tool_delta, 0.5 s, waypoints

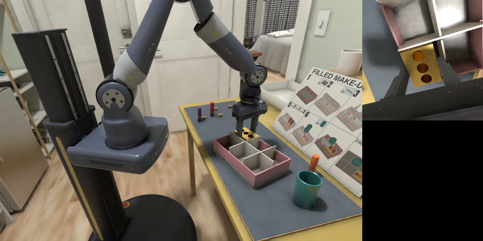R 218 412 636, -1 100 1, -90 0 -44, 55. Base. Camera 1278, -3 48 88, 100 7 0

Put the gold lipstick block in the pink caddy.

R500500505500500500490 B500500500
